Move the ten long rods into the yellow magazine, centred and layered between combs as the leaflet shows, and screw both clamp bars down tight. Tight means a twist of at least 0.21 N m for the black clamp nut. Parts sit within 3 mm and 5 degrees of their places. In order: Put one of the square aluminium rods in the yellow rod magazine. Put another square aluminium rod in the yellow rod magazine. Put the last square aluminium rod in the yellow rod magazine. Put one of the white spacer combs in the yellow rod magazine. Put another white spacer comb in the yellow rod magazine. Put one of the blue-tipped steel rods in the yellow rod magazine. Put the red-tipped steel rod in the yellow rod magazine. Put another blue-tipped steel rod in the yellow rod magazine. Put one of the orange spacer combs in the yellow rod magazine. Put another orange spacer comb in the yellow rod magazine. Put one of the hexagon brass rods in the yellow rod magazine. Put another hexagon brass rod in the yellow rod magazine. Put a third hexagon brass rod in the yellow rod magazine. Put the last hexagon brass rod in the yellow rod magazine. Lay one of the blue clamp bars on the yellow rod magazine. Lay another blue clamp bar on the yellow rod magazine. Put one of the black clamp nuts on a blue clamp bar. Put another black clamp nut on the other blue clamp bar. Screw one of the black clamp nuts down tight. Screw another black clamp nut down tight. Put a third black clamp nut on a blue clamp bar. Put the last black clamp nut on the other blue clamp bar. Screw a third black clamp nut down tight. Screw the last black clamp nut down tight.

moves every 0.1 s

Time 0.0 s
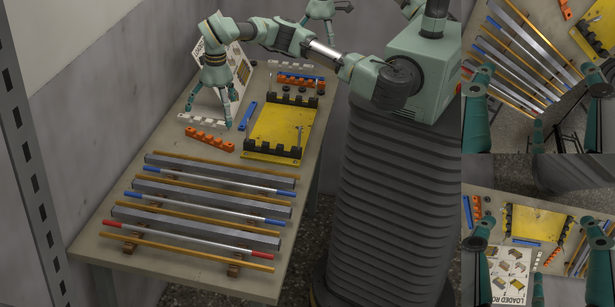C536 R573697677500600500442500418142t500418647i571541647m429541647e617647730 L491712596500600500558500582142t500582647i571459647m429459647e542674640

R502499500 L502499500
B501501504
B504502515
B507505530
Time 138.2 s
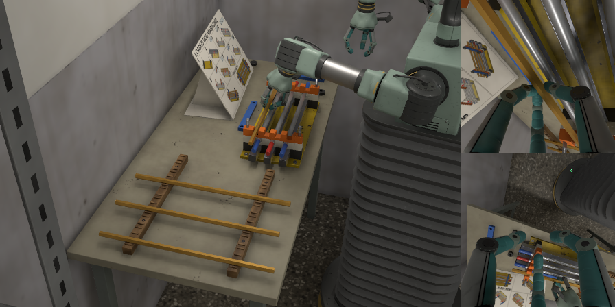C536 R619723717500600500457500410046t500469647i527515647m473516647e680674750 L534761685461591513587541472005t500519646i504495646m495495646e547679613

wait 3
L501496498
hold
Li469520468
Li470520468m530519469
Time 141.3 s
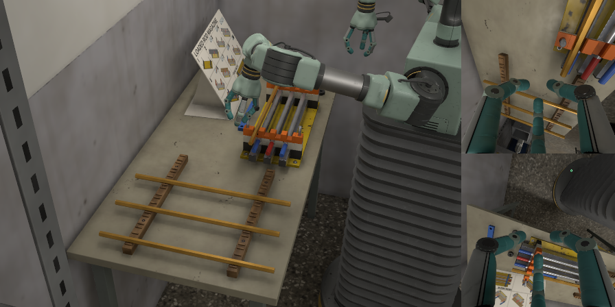C536 R619723717500600500457500410046t500469647i527515647m473516647e680674750 L505740625475596487585528545033t500525646i521487646m479488646e534664566

L468488436497475500500
L468492436497473501500
L469498437496472502500
L473516446496469502500
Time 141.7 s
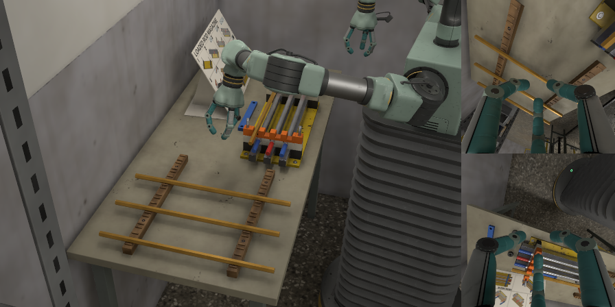C536 R619723717500600500457500410046t500469647i527515647m473516647e680674750 L493738602481595476564531570033t500525646i521487646m479488646e535663554

L479537459495468503500
L487553474495471504500
L493556486495478504500
L498548492497486503500
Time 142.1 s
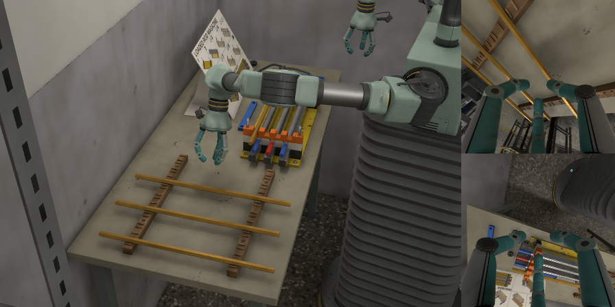C536 R618723717500600500457500410046t500469647i527515647m473516647e680674750 L487754590488593465534537586033t500525646i521487646m479488646e532674556

L500537494498492502500
L500524493
L500514495500499501500
L500507496
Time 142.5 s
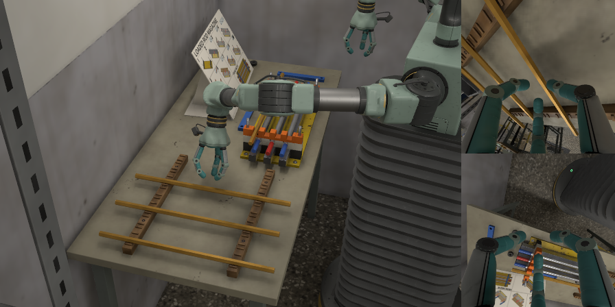C536 R619723717500600500457500410046t500469647i527515647m473516647e680674750 L486765588490592462527539588033t500525646i521487646m479488646e532682558

hold
hold
hold
hold
hold
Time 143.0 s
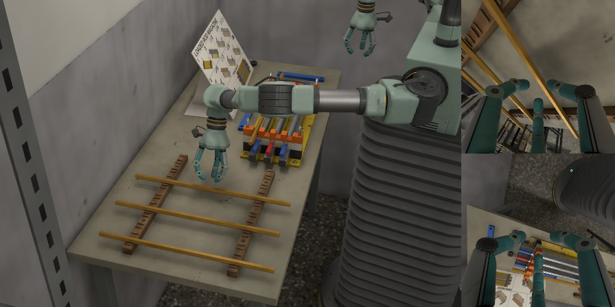C536 R619723717500600500457500410046t500469647i527515647m473516647e680674750 L486766588489592462527539588033t500525646i521487646m479488646e531682558

L500507495500500501500
L499515491500499501500
L499521489
L499519490
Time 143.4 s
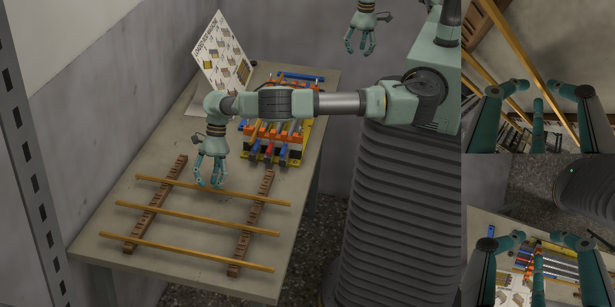C536 R619723717500600500457500410046t500469647i527515647m473516647e680674750 L486772585489592462526539588033t500525646i521487646m479488646e531685557

L499514493
L500509495
hold
hold
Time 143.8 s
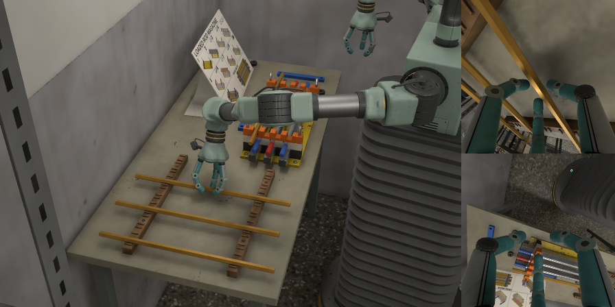C536 R619723717500600500457500410046t500469647i527515647m473516647e680674750 L485775584489592462526539588033t500525646i521487646m479488646e531688557

hold
Lt500496500i496502500m504502500
hold
Lt500496500i496503500
Lt500496500i496503500m504502500
